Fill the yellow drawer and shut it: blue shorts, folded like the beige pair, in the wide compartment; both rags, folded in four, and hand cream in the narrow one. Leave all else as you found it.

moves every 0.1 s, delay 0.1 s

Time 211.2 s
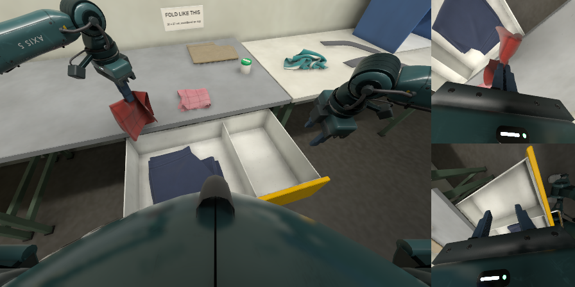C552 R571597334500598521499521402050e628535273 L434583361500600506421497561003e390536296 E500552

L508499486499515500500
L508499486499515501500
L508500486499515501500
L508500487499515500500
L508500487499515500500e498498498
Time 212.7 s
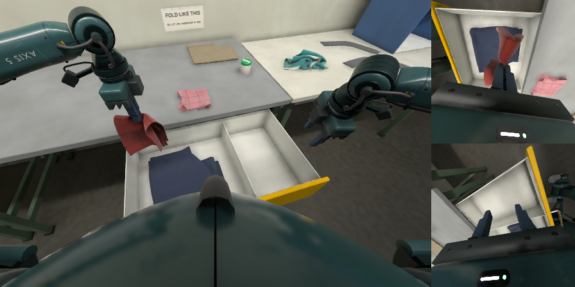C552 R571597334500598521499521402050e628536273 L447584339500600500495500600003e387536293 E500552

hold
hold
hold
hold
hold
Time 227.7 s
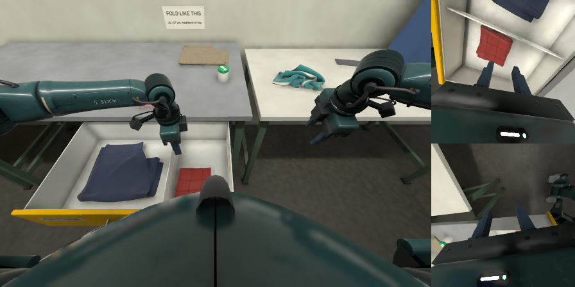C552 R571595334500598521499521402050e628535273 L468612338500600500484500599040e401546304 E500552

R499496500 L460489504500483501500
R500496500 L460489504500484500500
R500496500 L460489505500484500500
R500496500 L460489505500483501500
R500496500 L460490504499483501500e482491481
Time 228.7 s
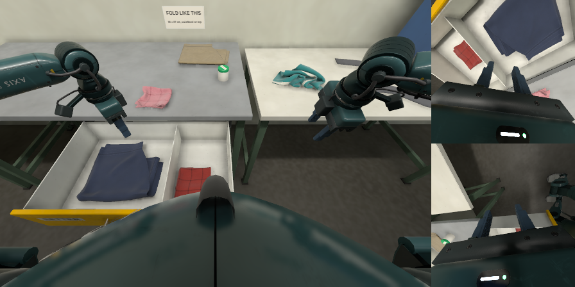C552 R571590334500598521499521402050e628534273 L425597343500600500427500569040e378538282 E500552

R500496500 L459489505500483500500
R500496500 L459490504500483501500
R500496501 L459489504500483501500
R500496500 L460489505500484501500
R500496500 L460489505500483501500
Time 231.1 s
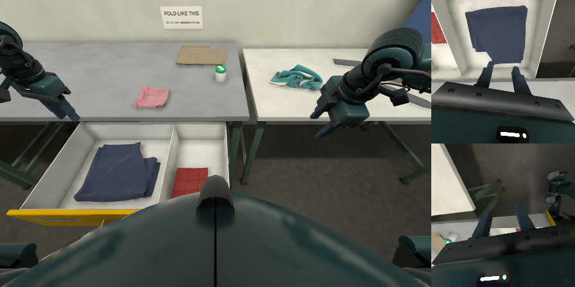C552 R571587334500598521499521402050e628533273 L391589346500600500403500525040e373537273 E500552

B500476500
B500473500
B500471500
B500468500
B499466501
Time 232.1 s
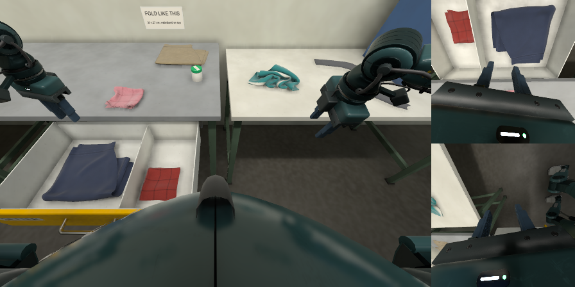C552 R571587334500598521499521402050e628533273 L391589346500600500403500525040e373537273 E500552

B500461500
B500461500
B500461500
B500462501
B500463501
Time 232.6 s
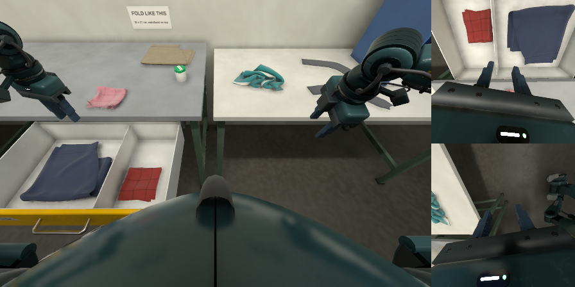C552 R571587334500598521499521402050e630533273 L391589346500600500403500525040e375537273 E500552

B500465500
B499467500
B499469500
B500471500
B500474500
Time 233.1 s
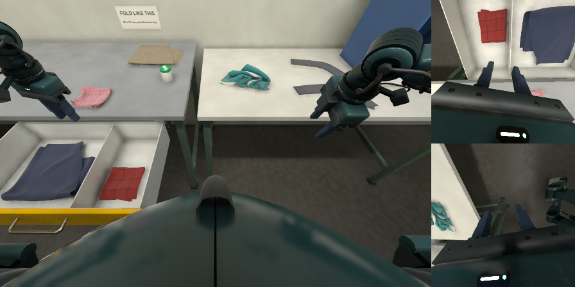C552 R571587334500598521499521402050e629533273 L391589346500600500403500525040e375537273 E500552

B500477500
B500481500
B500484500
B500486500
B500490500
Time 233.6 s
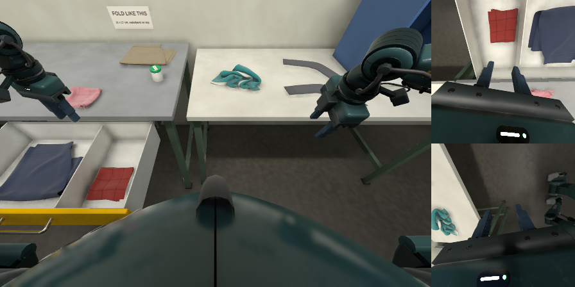C552 R571587334500598521499521402050e628533273 L391589346500600500403500525040e373537273 E500552

B500494500
hold
hold
hold
hold
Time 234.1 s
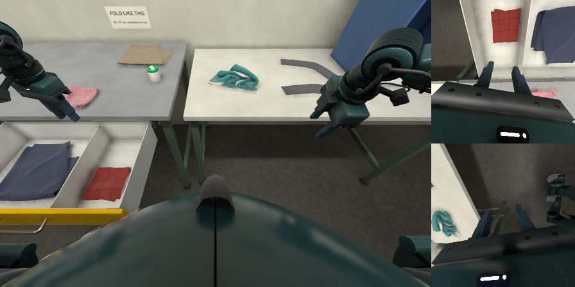C552 R571587334500598521499521402050e628533273 L391589346500600500403500525040e373537273 E500552

hold
B505499502
B515498506
B526496511
B536495515
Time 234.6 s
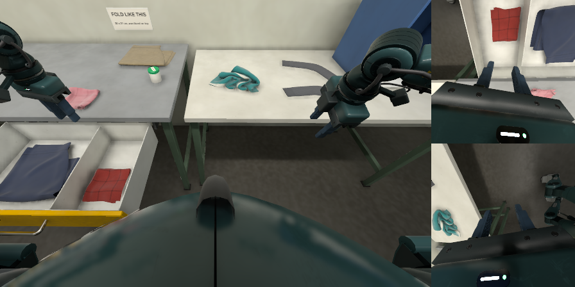C552 R571587334500598521499521402050e628533271 L391588347500600500403500525040e373537272 E500552

B545494519
B553493522
B559492525
B564492527
B566492528
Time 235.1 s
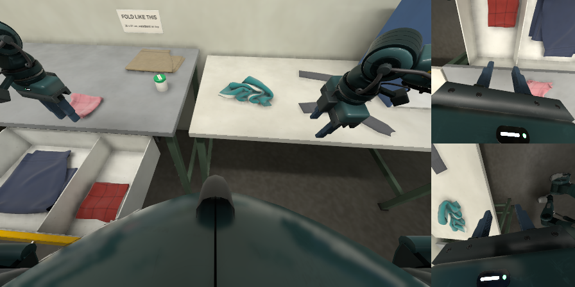C552 R571587334500598521499521402050e628533268 L391589346500600500403500525040e373537270 E500552

B568492529
B568492529
B566492528
B561492525
B555493523
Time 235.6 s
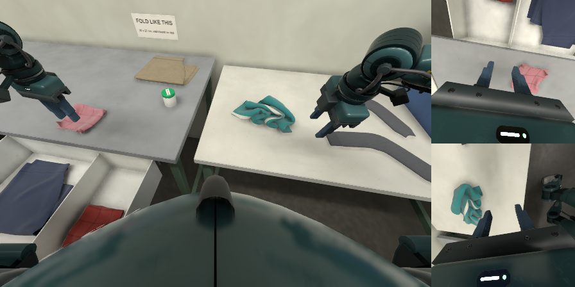C552 R571588334500598521499521402050e628533268 L391589346500600500403500525040e373537270 E500552

B548493521
B540494518
B531496513
B521497509
B510499504
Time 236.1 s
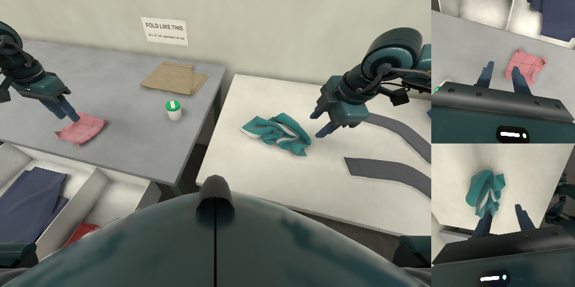C552 R571588334500598521499521402050e628533271 L391589346500600500403500525040e373537272 E500552

hold
hold
hold
hold
hold
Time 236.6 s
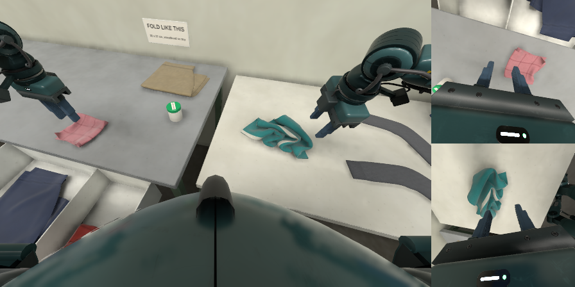C552 R571587334500598521499521402050e628533273 L391589346500600500403500525040e373537273 E500552

hold
L497512507500501500503
L493524514500503500500
L491531517500503500500
L491530517500503500500
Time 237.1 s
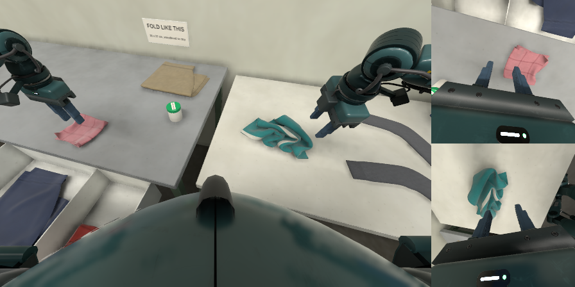C552 R571587334500598521499521402050e628533273 L389595350500600500404500528043e374538275 E500552

L492530517500503500500
L492529517501503500500
L491530517501503500500
L492527516500503501500
L495517510
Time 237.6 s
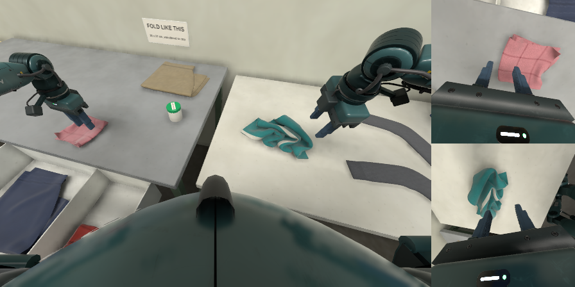C552 R571587334500598521499521402050e628533273 L384612360500600500406500534043e381545286 E500552

hold
L500500500501500500500
hold
L500502500
L500513500
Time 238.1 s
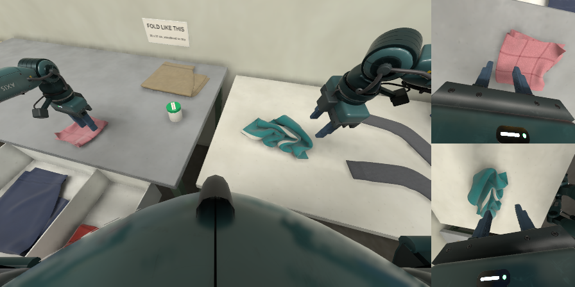C552 R571587334500598521499521402050e628533273 L384614361500600500406500534043e382546287 E500552

L500524501
L500527500
L500521500
L500512500
hold
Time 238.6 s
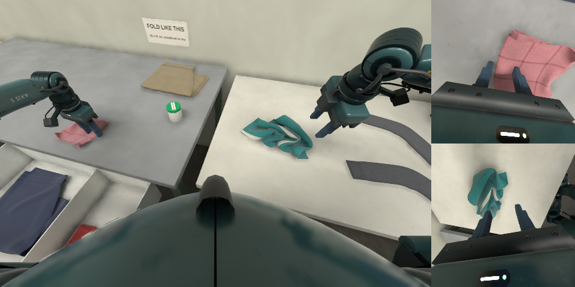C552 R571587334500598521499521402050e628533273 L383623362500600501406499534043e383549288 E500552

hold
L498508500499500499489
L495508501499500499478
L494508501
L495508501499501499490
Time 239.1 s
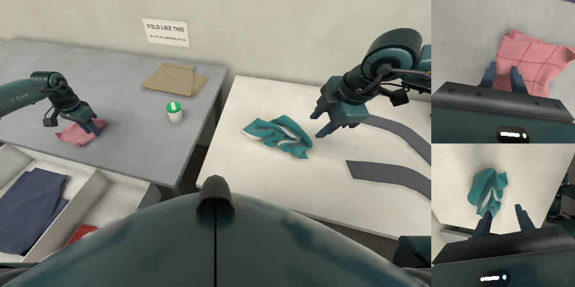C552 R571588334500598521499521402050e628533273 L382623363499600501406499533027e384550289 E500552

L495509501499501499490
L494509501499500499490
L494509501499500499491
L495509500499500499493
L496509499499500500495
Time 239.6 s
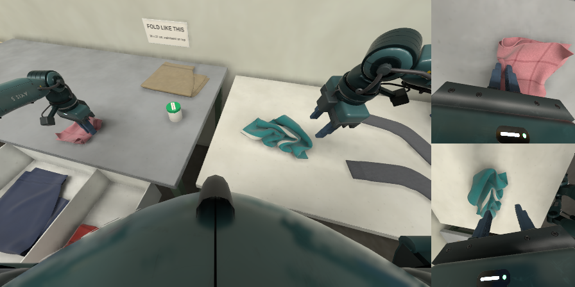C552 R571587334500598521499521402050e628533273 L380622364500600501406500534007e385550290 E500552

hold
hold
hold
L497509499499500500490
L497503499
L498492499
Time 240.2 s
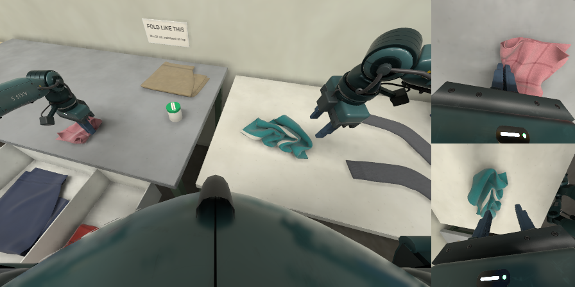C552 R571587334500598521499521402050e628533273 L380622364501600501406500534003e385550290 E500552

L497480500
L495471499
L494468499
L493470498
L494471496500503500500
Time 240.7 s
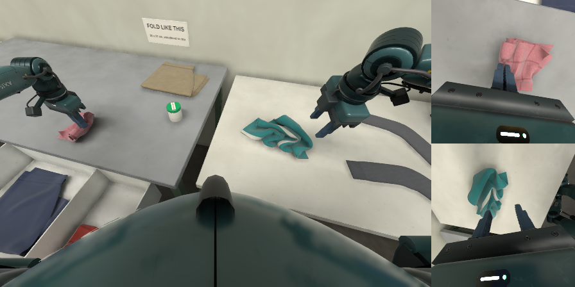C552 R571587334500598521499521402050e628533273 L378612363500600500406500534003e383546288 E500552

L496471492500508500500
L498470490500511500500
L499471488500511500500
Re500501500 L501472486500513500500e490487485
L505474483500516500500
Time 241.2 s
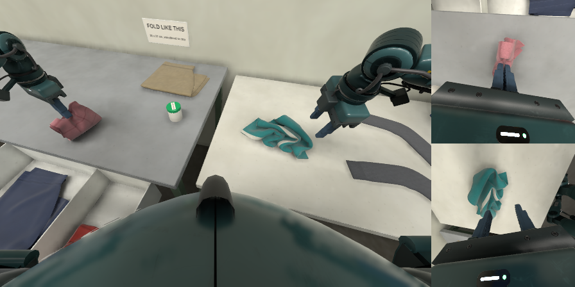C552 R571587334500598521499521402050e628533273 L376596358500600500411500546003e379540282 E500552

L509476481500517500500
L510477480500517500500
L508482484499514500500
L504492492499507500500
hold
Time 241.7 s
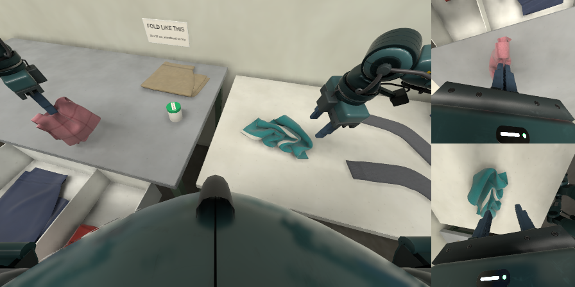C552 R571588334500598521499521402050e628533273 L380584349500600501428500569003e374536273 E500552

hold
hold
L500500500
hold
hold
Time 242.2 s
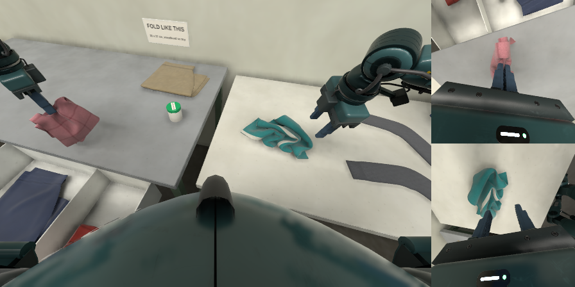C552 R571588334500598521499521402050e628533273 L380584348500600500429500571003e374536273 E500552

hold
hold
hold
hold
hold
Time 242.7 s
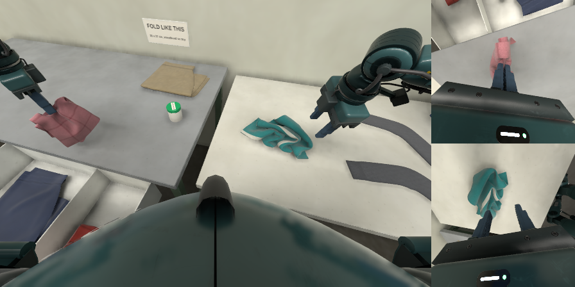C552 R571588334500598521499521402050e628533273 L380584348500600500429500570003e374536273 E500552

hold
hold
hold
hold
hold
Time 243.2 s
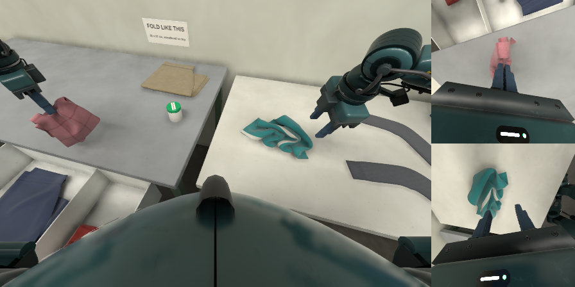C552 R571588334500598521499521402050e628533273 L380584348500600500429500570003e374536273 E500552

hold
hold
hold
hold
hold
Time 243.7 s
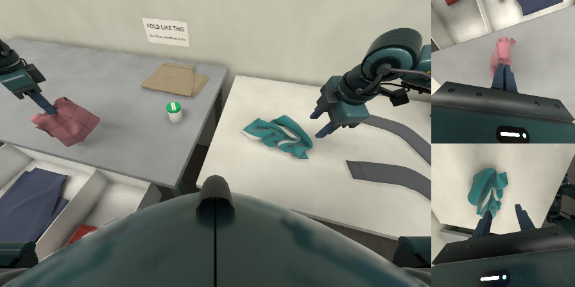C552 R571588334500598521499521402050e628533273 L380584348500600500429500570003e374536273 E500552

hold
hold
hold
hold
hold
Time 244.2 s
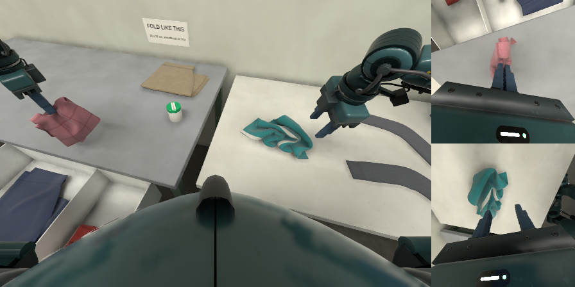C552 R571588334500598521499521402050e628533273 L380584348500600500429500570003e374536273 E500552

hold
hold
hold
hold
L506500491500507501500
L512499483500513502500
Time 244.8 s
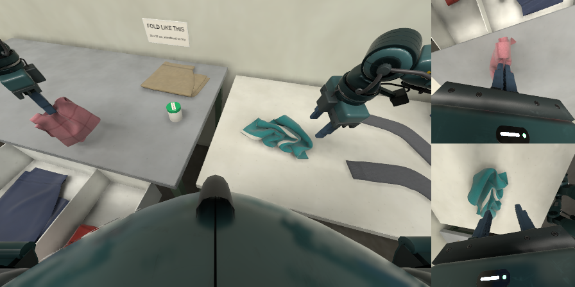C552 R571588334500598521499521402050e628533273 L380584348500600500429500570003e374536273 E500552

L514499479500515503500
L514499479500515503500
L514500479500515502500
L514499479499515502500
L514500479499515503500
